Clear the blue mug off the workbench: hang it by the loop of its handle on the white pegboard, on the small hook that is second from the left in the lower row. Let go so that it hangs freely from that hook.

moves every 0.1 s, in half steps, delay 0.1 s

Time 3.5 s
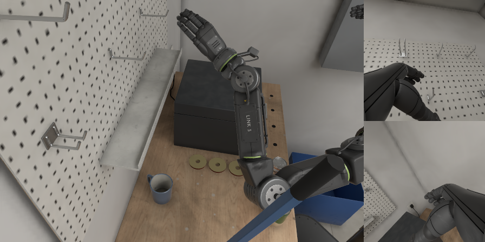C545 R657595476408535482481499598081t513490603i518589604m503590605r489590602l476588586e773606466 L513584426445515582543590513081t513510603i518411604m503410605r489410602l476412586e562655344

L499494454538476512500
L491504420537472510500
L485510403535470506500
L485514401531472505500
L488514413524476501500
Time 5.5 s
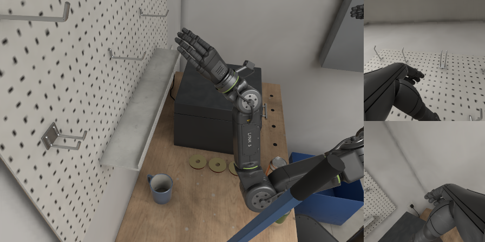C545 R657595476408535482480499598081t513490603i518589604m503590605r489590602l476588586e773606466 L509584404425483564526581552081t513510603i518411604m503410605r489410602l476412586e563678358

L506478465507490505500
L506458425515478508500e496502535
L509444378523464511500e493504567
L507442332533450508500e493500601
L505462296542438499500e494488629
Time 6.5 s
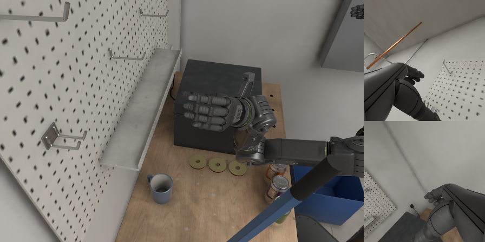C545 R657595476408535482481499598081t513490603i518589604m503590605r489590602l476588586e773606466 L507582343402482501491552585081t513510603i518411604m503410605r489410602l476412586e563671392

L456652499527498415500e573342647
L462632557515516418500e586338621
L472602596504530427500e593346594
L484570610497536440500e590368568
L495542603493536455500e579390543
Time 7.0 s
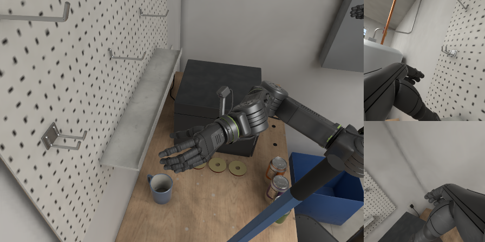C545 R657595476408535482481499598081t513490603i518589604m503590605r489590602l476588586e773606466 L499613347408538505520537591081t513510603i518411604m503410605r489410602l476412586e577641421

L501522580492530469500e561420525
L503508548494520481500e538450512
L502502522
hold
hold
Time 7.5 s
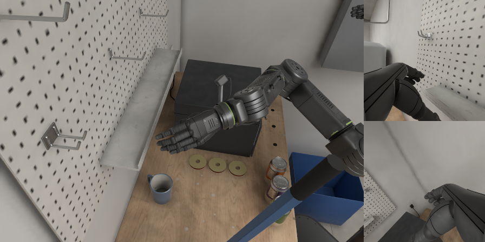C545 R657595476408535482480499598081t513490603i518589604m503590605r489590602l476588586e773606466 L499618361418554518541535584081t513510603i518411604m503410605r489410602l476412586e589625427

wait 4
L502500496
L500500496
hold
hold
L502500498
hold
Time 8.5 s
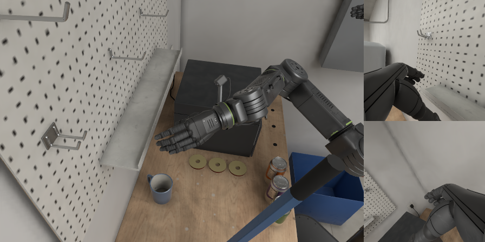C545 R657595476408535482480499598081t513490603i518589604m503590605r489590602l476588586e773606466 L498618361418555518542535584081t513510603i518411604m503410605r489410602l476412586e589625427

hold
Li500499500
Lt500504498i500494497m500497498r500499500
Lt500512494i500489494m500490495r500494497l500497498
Lt498516490i500484490m500484490r500488493l499492495
Lt499516489i500482487m500483488r500486491l498486488
Lt500511490m500489491r500486489l498486486
Lt501505494m500494494
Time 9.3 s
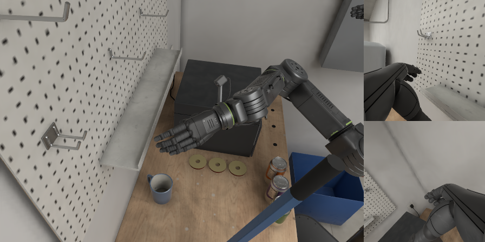C545 R657595476408535482480499598081t513490603i518589604m503590605r489590602l476588586e773606466 L498618361418555518542535584081t512526595i518397596m503396596r489399596l475405580e589625427

Lt501502497m500497498r500494495l499495494
Ll499497497
L502512496504496502500
L499542490510488501500l500499499
L496576486516480502500e492560515
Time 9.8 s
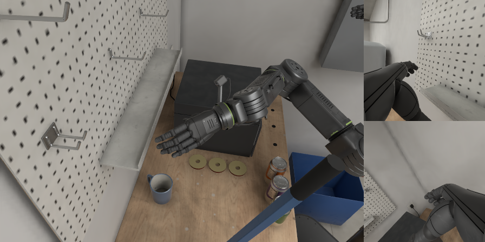C545 R657595476408535482480499598081t513490603i518589604m503590605r489590602l476588586e773606466 L498618361418554518541535584081t513531589i518390590m503389591r489389588l474395570e589625427

L494608483523472504500e490578517
L492626483527468505500e498568518
L492634483531464505500e506544515
L495638489530466503500
L496638496530468501500
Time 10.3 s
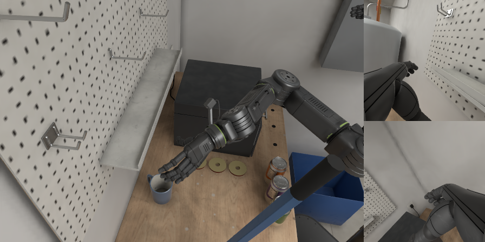C545 R657595476408535482480499598081t513490603i518589604m503590605r489590602l476588586e773606466 L497640358414550510523521595081t513531589i518390590m503389591r489389588l474394569e588638431

L495636509528472497500e506494503
L493632527526478495500e505452493
L493624549523486491500e505432487
L496612571519496488500
L500602587512504485500
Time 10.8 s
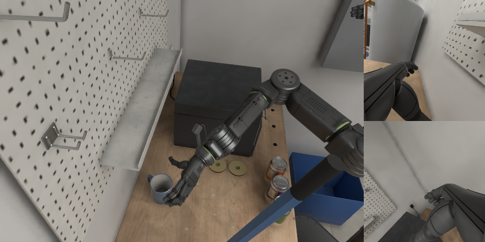C545 R657595476408535482480499598081t513490603i518589604m503590605r489590602l476588586e773606466 L495669361413549503504501600081t513531589i518390590m503389591r489389588l474394569e589636431

L502596594506508483500
L504598590502510484500
L509606578498506486500e491504495
L511608561495504489500e485520496
L511600543493500491500e484534498
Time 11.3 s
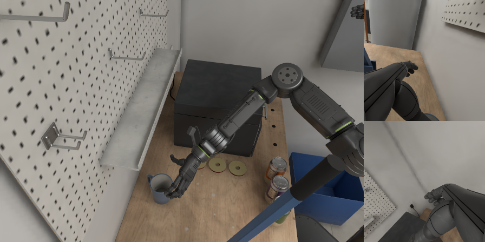C545 R657595476408535482480499598081t513490603i518589604m503590605r489590602l476588586e773606466 L495691379419558508507496600081t513531589i518390590m503389591r489389588l474394569e590631430

L511580527493498495500e488532499
L508548513e492522499
Le496510498
hold
hold
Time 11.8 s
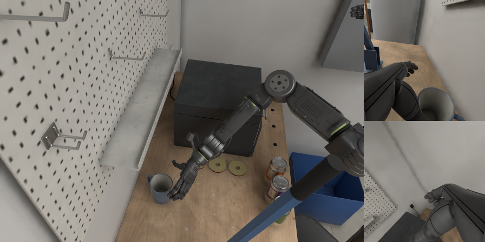C545 R657595476408535482480499598081t513490603i518589604m503590605r489590602l476588586e773606466 L496707386421561505506500600081t513531589i518390590m503389591r489389588l474394569e588636430

hold
L492514499500498498500t500499502i500502502m500502502r500502501l501502502
L480530498500496498500t500497503i500503502m500502501r500504503l501503504
L472544499t500489508i500508505m500505502
L472550499500496500500t500496504i500505504m500505504r500504503l501502503
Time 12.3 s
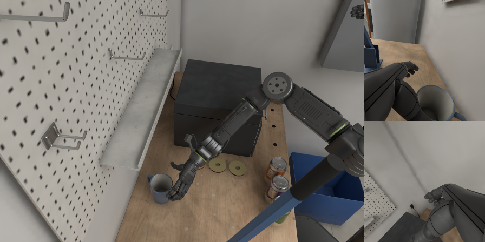C545 R657595476408535482480499598081t513490603i518589604m503590605r489590602l476588586e773606466 L495710386422562504505500600081t513529591i518392592m503391592r489392590l475397572e585637428

L476546499m500504504r500503503l501503503
L482536500m500503503
L490520499t500499500i500502501m500501500
L496510498t500495502i500505502m500503501
Lt500499500i500500499m500500501
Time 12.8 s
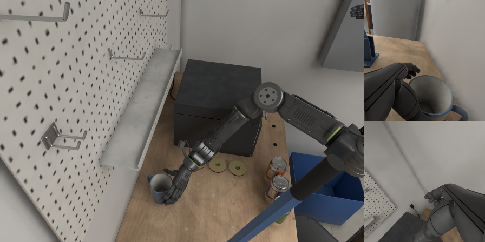C545 R657595476408535482480499598081t513490603i518589604m503590605r489590602l476588586e773606466 L490718386421562503503500600081t513525595i518397596m503396596r490395593l476400576e579643424

Lt500499501i500502501m500501501r500505503l501504504
Lt500503499i500499500m500501501r500503502l500500501
Lt500497503i500506505m500507505r500508505l500504504
Lt500491506i500509507m500512508r500512507l500508507
Lt500489506i500511507m500512507r500512506l500511508
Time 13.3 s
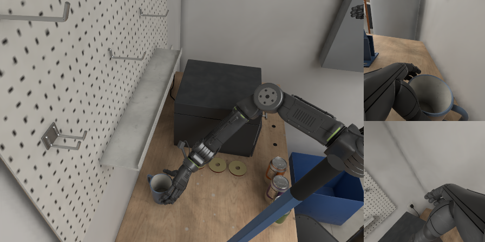C545 R657595476408535482480499598081t513490603i518589604m503590605r489590602l476588586e773606466 L490718386421562503504500600081t513522597i517401599m503400600r490401597l476403579e579644424

Lt500491504i500513505m500513504r500512503l500510507
Lt500493503i500515503m500513501r500512501l500510506
Lt500502499i500503501m500512500r500513500l500510505
Lt500508496i500495499m500512500r500511500l501510504
Lt501484504i500509502m500501501r500502500l501502501
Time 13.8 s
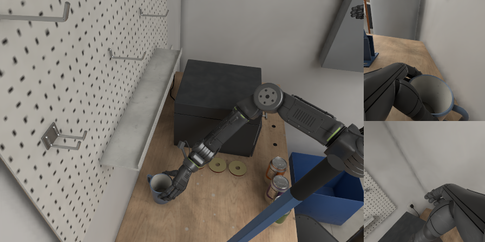C545 R657595476408535482480499598081t513490603i518589604m503590605r489590602l476588586e773606466 L490718386421562503504500600081t512515601i517414605m503419605r490421602l476421590e579644424

Lt501464505i500521502m500502500
Lt502450502i500527501m500504500
Lt501459500i500523500m500509499r500503500
Lt502463500i499527501m500513500r500508500
Lt502465500
Lr500508501
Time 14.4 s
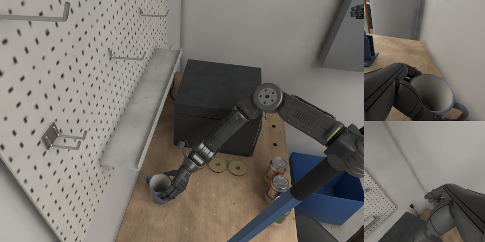C545 R657595476408535482480499598081t513490603i518589604m503590605r489590602l476588586e773606466 L490718386421562503504500600075t512505604i517416605m503418605r489421602l477421590e579644424

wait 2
L502498500502500500500
L504494500
L508472497
L515444492502502500500
L525408487504506500500
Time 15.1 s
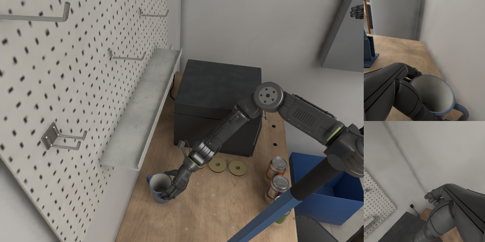C545 R657595476408535482480499598081t513490603i518589604m503590605r489590602l476588586e773606466 L490716386422562503504500600075t513506604i517417605m503419605r489423602l477421590e579643424

L532384482504510498500t500463500r501506500
L536368478506514495500t502458499i500529497m501514498r501505500l500504502
L537364474508516495500
L537364470509520495500
L535364468509522495500e550416494
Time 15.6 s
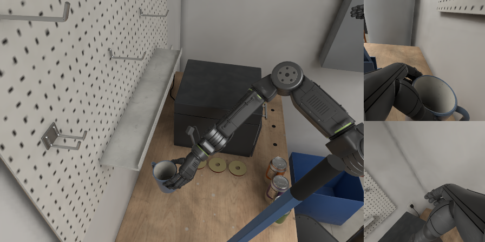C545 R657595476408535482480499598081t513490603i518589604m503590605r489590602l476588586e773606466 L496692383424564513513495599073t511506604i517420605m503422605r489425602l477424591e589627428

L533362468510524497500e543394469
L530362466510526497500e539366433
L528362465510530499500e541348399
L528362463510530499500t504458500i500527499r500505500l500501500e549342362
L524368463510530501500e558350335
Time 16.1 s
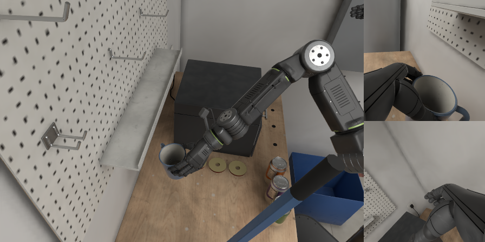C545 R657595476408535482480499598081t513490603i518589604m503590605r489590602l476588586e773606466 L503663377430564532531487594073t511506604i517420605m503422605r490425602l477425592e599604420

L520370466510530503500e563382340
L514370466513532505500e558424385
L512368466513532507500
L510366467515532506500e531480468
L508364467515532508500t504459500i499529498m500513499e512492485
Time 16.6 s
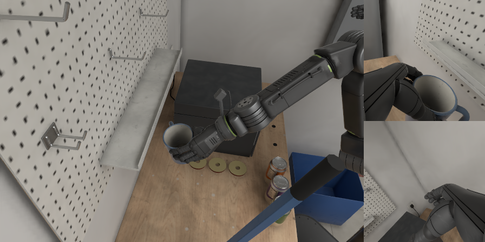C545 R657594476408535482480499598081t513490603i518589604m503590605r489590602l476588586e773606466 L506636370439559552552481583073t511506604i518419605m503421605r489425602l477426592e611581393

L502364468517530510500e493500491
L496364468517530512500e476504487
L487364469522528514500e460508480
L479364472524526515500e449512474
L471370477526522517500e438518469
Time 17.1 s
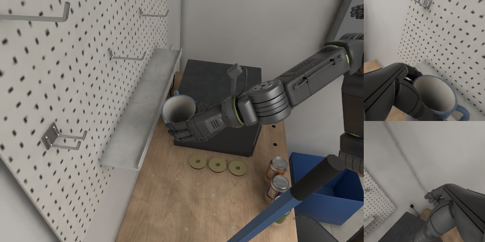C545 R657595476408535482480499598081t513490603i518589604m503590605r489590602l476588586e773606466 L505607365448547572570475567073t512506604i517419605m503421605r489425602l477426592e609581390

L464376482528520519500e439520458
L462392488528514519500
L467412490524510517500
L479442492517506512500t503460500r501506500
L491468495511502507500
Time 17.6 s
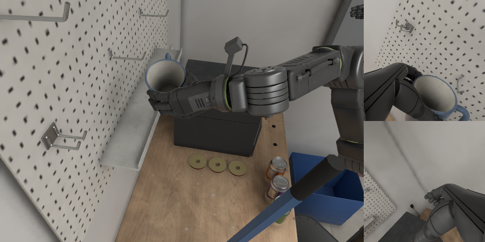C545 R657595476408535482480499598081t513490603i518589604m503590605r489590602l476588586e773606466 L497583362454527584581474553073t512506604i517419605m503421605r489425602l477426592e597584381

L500486500
hold
hold
hold
Lt502461500
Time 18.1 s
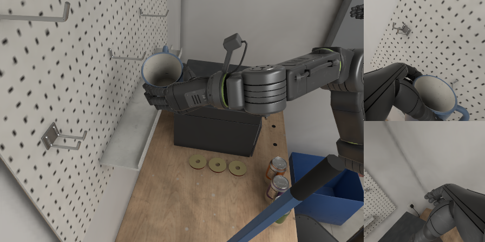C545 R657595476408535482480499598081t513490603i518589604m503590605r489590602l476588586e773606466 L496581362453524585581473552073t512506604i517419605m503421605r489425602l477426592e596584379

hold
L506496497
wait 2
L484500500506500503500
L464504502515502504500
L444506502519502506500
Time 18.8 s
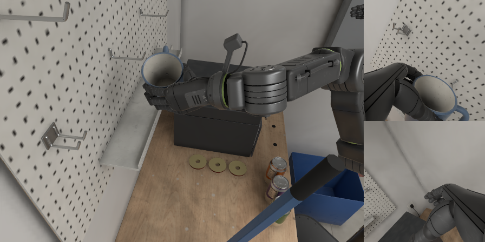C545 R657595476408535482480499598081t513490603i518589604m503590605r489590602l476588586e773606466 L496581362453523585581473552073t512506604i517419605m503421605r489425602l477426592e596584378

L436508503519504506500
L434506505517502504500
L439508509514502502500
L457516509524502499500
L477528509534504498500
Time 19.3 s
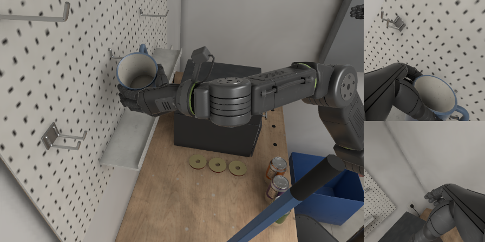C545 R657595476408535482480499598081t513490603i518589604m503590605r489590602l476588586e773606466 L482583363455512588583470547073t512506604i517419605m503421605r489425602l477426592e585591372

L493536509544504497500e499502488
L499542510546506497500e500500498
L502546514548506495500e494504505
L500546518548506495500
L500544522545506493500
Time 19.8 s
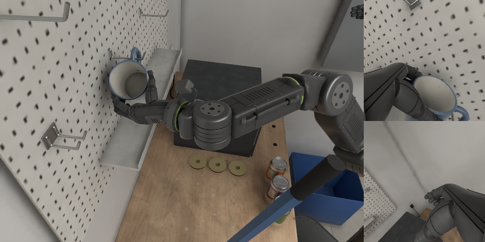C545 R657594476408535482480499598081t513490603i518589604m503590605r489590602l476588586e773606466 L478590366458486590584457533073t512506604i517419605m503421605r489425602l477426592e583593370

L503538524544506493500
L505530524540506494500
L504520520532506494500
L506510513520504498500
L505504506510502499500t502462500i500530498
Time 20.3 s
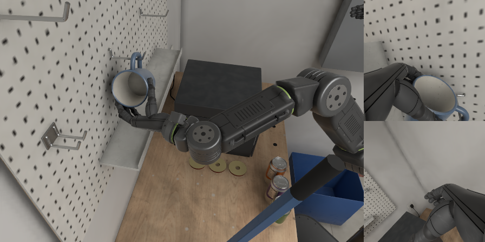C545 R657595476408535482480499598081t513490603i518589604m503590605r489590602l476588586e773606466 L478598371460461583583446514073t512506604i517419605m503421605r489425602l477426592e583593370

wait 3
L504498498t500481503i500515501m500507500r500503500
Lt500499500i500499500m500499500r500499500
Lt500501499l500499500
Lt500501499i500498500m500498500r500498500l500498500
Lt500501499i500498500m500498500r500498500l500497499
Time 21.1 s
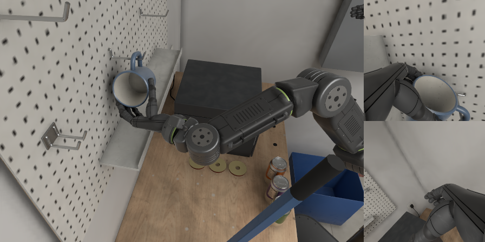C545 R657595476408535482480499598081t513490603i518589604m503590605r489590602l476588586e773606466 L478598371461458582582445511077t512508604i518418605m503420605r489424602l477426592e583594370

Lt500502499i500498500m500497500r500497500l500497499
Lt500509496i500490497m500488498r500487500l500491496
Lt502514493i500487494m500484495r500480495l499484492
Lt499511495i500489495r500483495l499483490
Lt500504498
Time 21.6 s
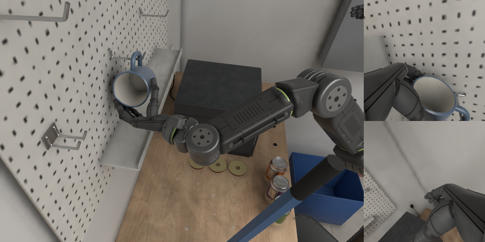C545 R657595476408535482480499598081t513490603i518589604m503590605r489590602l476588586e773606466 L478598371461458582582445511081t513517600i518408602m503409604r489411602l477416588e582594370

L507502491t499499501
L514506480t503497502
L522512465500496500500t501500500i500498499m500498499r500497498l500498498
L531518450498494498500t500501499
L542518443496490496500i500498499m500498499r500498499
